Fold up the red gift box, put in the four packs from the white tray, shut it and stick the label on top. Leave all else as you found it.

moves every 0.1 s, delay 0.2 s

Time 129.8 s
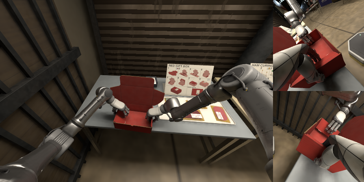C541 R520675358493600501402493516004t517538634i524558635m507558635r488559631e587556320 L462669367498600500401498517048t513482634i525421635m507416635r489413631e402624296 E505541

Rt496530487i499488495 L497504499t501487499i500507499r500507500
Rt496530487 L498504499500500501500t501487498i500509498m500503499r500505500
Rt496530487i498489495 L498504498500500501500t501487497i499510498m500503499r500504500
Rt496530487i497491496 L497504498500501501500t501486497i499511498m500504499
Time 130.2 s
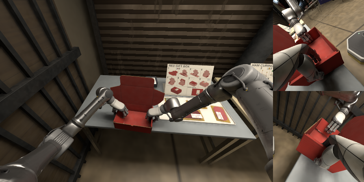C541 R520675358493600501402493516004t516538634i526557635m507558635r489558631e587556320 L461670367495600501401495516038t514476634i525424635m506420635r489423631e402624296 E505541

Rt496530487 L497505499500501501500t500485497i499510498m500503500r500502500
Rt496530487i498489496 L496504499500500501500t500485497i499509498m500503500r500502500
Rt496530487 L496504499500500501500t500485497i499509498m500503500r500503500
Rt496530487 L495504499500500501500t500485497i499510498m500504500r500503500
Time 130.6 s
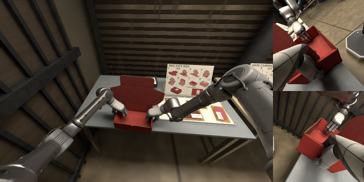C541 R520675358493600501402493516004t517538634i525558635m507558635r489559631e587556320 L459672368493600501402493517026t515469633i524431634m506424634r489427631e402624296 E505541

Rt496530487i498490495 L496504500500500501500t500485496i499512497m500504499r500503500
Rt496530487 Lt500484496i499515496m500504499r500503500
Rt496530488 L497504499t500482495i499517495m500504499r500505499
Rt496530487i497490496 L496504499499500498500t499481494i498517494
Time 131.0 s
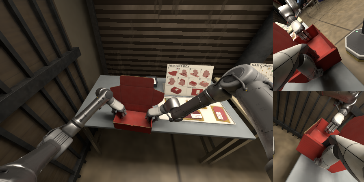C541 R520675358493600501402493516004t517538634i526558635m507558635r489559631e587556320 L458672368492600502402492517022t516467633i524430635m506428634r489429632e401624297 E505541

Rt496529487 L494503500499500494500t499479493i498517494m500503499r500505498
Rt496529487r500494497 L493503500498500491500t499478493i498518494m500504499
Rt496529487i498488495 L493502500498500490500t499478493i498519494e501503497
Rt496529487 L493501500498500490500t499478492i498520493m500505499
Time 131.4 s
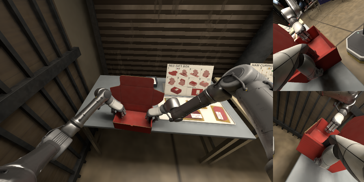C541 R520675358493600501402493516004t517539634i525559635m507559635r489559631e587556320 L458672368499600500401499517020t516465632i524430635m507429634r489431631e400624296 E505541

Rt496529488i497489496m499490495r500494497 L494501499498500490500t499478492i498523492m500507498r500506498
Rt496529488i497490496 L495501499498500490500t498478492i498524491m500507498
Rt496528488i497489496 L496500499499500490500t498478492i497523491m499507498
Rt496529487i498488495r500495498 L497499499499499491500t498478492i497522491m499506498r500505499
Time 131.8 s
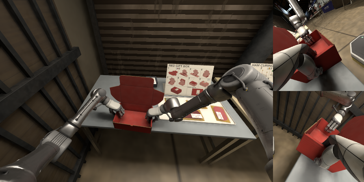C541 R520675358493600501402493516004t517539634i525559635m507559635r489559631e587556320 L456672368513599497402513517012t517461631i525434635m507432634r489433631e400625294 E505541

Rt496529487i498489495 L499498499499500491500t497479491i497521491m500505498
Rt496529487 L500498499499500493500t497478491i497521491m500505499r500502500
Rt496529487i497490496 Lt497477490r500502499
Rt496529487 Lt497475489i497523489m500506498r500503499
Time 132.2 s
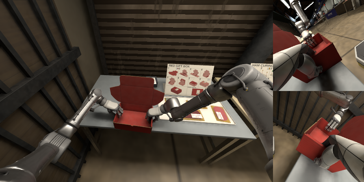C541 R520675358493600501402493516004t517539634i526558635m507559635r489559631e587556320 L456672368525597496405525516004t518457631i524438634m506436633r489436630e400625293 E505541

Rt496529487 L501498499t496475489i498524489
Rt496529488 Lt496474488m500506497
Rt496529487 L500501499500500498500t495477490i495521490m500505498
Rt496529487 L500506499499500496500t494478491i495520491m499504498
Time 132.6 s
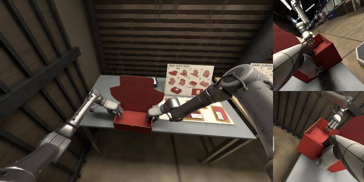C541 R520675357493600501402493516004t517539634i526558635m507559635r489559631e587556320 L456671368525597496405526516004t517458632i527439635m507437633r489436630e400625293 E505541

Rt496529487 L500509498499500495500t494480492i495519491
Rt496529487 L499513498499501495500t493482493m500503499
Rt496529487 L499517498499501494500t502478491i495515494r500502500
Rt496529487 L500520499498500494500t502480492r500502500
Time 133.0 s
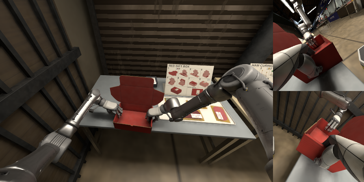C541 R520675358493600501402493516004t517539634i526558635m507559635r489559631e587556321 L456672369531595495407532516004t518457631i521438635m506436633r489435630e401625295 E505541

Rt496529487r500494497 L501520498t501481493
Rt495529488 L502519498498500498500t501482493
Rt495529488 Lt501482494i499517494m499505498
Rt495529488r500495498 L502519497t501483494r500504499
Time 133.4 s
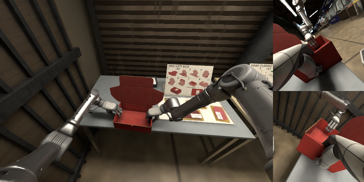C541 R520675359493600502402493516004t517539634i526558635m507559635r488559631e586556322 L455673370535594495408535516004t518455630i523436635m507435634r489434631e402625297 E505541

Rt495529487 Lt501483494
R500500500t495527488m499491495 L502516497500500501500t501484494i499516494m500504498
R500499500500500501500t495526489i498490496 L503511497501500508500t501484494
R500498499t495525489 L504506497501500513500t501485495
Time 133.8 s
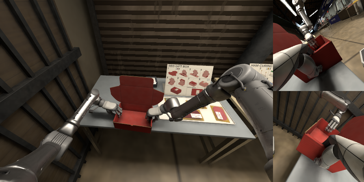C541 R520675359493600501402493516004t517539634i526559635m507559635r488559631e586556322 L455673370533594495407533516003t518455630i525436635m507435634r489434631e401625296 E505541

R501496499t494525490i498491496m499492496 L505500497502500515500t500486495
R501489499500501501500t494525490 L505493498502500513500t501486495
R501481498t494524490i498491497 L503483498501500509500t501485495i497515495
R500473498500500501500t494524490m500492496 L502472498501500505500t501483493i497514495m499503499
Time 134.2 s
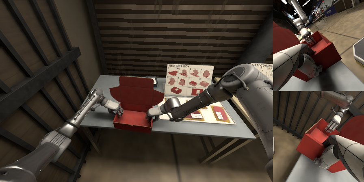C541 R520673357492600501402492516004t517538634i526558635m506559635r488559631e588554319 L456672369513599497402514516004t518456631i526437635m507435634r489435631e400624294 E505541

R500467498t494524491 L501465497t501482493r500502499
R500464498t494524491 L500463498t501482493i498513495
R500464498t494524490 L500464499500501500500t501482493m500503499
R500473499t494524490 L500474500t501482493
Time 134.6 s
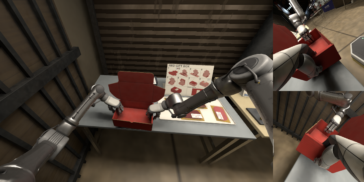C541 R521660357491600501402491516004t517538634i526558636m506559635r488559631e590543318 L456659368509600498402509516005t518456632i524437635m506435634r489435631e397621296 E505541

R500487499t494524490 L501487499t501482493
Rt494524490 Lt501482493
Rt494524490 Lt501482492
Rt494524490 Lt501482492
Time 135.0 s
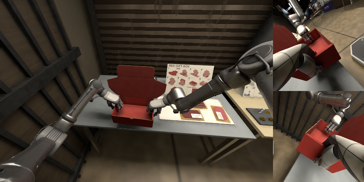C541 R521653357491600501402491516004t517538634i526558636m506559635r488559631e590537318 L456652368508600498402509517005t518456632i524436636m506435634r489435631e396619298 E505541

Rt494524490 Lt501482492e493492504
Rt494524490 Lt501482492e479478508
Rt494524490 Lt501482492r500502500e471467512
Rt494524490 Lt501482492e472463513
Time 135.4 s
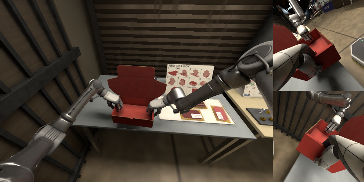C541 R521653357491600501402491516004t517538634i526558635m506559635r488559631e590537318 L456652368508600498402508517004t518456632i524436636m506435634r489435631e391615299 E505541

Rt494524490 Lt501482492e476461514
Rt494524490 Lt501482492r500503499e480460515
Rt494524490 Lt501482492e485460515
Rt494524491 Lt501482492e490460516
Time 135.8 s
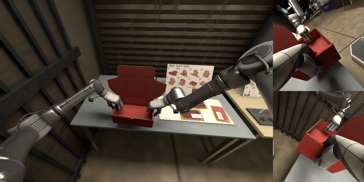C541 R521654357491600501402491516004t517538634i526558635m506559635r488559631e590537318 L456652368508600498402508517005t518456632i524436635m506435634r489435632e380599304 E505541

Rt494524491 Lt501482492e494460516
Rt494524490 Lt501481492e498461517
Rt494524490 Lt501481492e501469514
Rt494524490 Lt501481492
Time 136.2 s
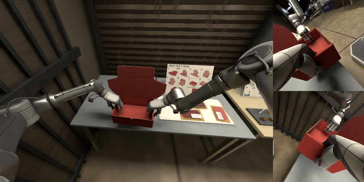C541 R521654357491600501402491516004t517538634i526558635m506558635r488559631e590537318 L456652368508600498402509517004t518456632i524436635m506435634r489435632e376582310 E505541

Rt494524491 Lt501481492
Rt494524491 Lt501481491
Rt494524491 Lt501481491m500503499
Rt494524490 Lt501481491
Rt494524490e502506500 Lt501481492
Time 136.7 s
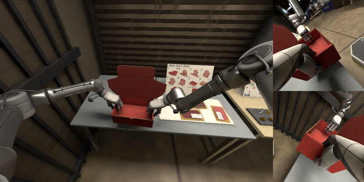C541 R521654357491600501402491516004t517538634i526558635m506559635r488559631e590537318 L456652368509600498402509517004t518456632i524436636m506435634r489435632e376578311 E505541

Rt493524490i497491496e508512498 Lt501481492
Rt493524491e510514497 L501499499t501481491i499513495
Rt493524491e511514496 Lt501481491
Rt493524491e508512497 Lt500481491
